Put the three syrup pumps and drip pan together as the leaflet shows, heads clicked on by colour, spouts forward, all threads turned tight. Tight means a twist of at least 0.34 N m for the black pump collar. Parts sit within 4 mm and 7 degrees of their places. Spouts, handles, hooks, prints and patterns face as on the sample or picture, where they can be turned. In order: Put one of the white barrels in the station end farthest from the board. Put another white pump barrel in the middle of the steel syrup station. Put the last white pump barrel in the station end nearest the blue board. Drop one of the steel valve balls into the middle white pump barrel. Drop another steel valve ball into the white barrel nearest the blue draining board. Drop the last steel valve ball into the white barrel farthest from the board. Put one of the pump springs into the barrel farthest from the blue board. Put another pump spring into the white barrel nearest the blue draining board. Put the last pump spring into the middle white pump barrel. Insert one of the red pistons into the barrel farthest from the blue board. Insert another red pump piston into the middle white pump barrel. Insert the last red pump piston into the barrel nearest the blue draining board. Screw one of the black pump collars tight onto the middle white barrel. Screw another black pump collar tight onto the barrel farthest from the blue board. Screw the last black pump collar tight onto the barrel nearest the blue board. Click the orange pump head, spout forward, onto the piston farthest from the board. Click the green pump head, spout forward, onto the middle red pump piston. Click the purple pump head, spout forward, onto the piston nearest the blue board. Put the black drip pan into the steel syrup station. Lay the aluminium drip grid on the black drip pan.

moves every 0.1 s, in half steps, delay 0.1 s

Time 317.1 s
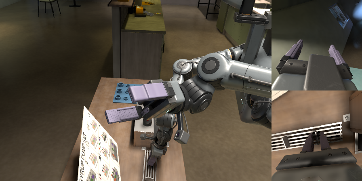C532 R527736454474597503509499600025e565630512 L495563339419478446453580538094e608553330

R500500500497500501475
hold
R499500502500500500500
R500500500
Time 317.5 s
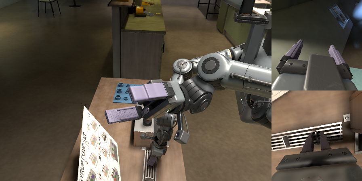C532 R527736454474597502509500600025e565630513 L495563339419478446453580538094e608553330

hold
hold
hold
hold
R500490500
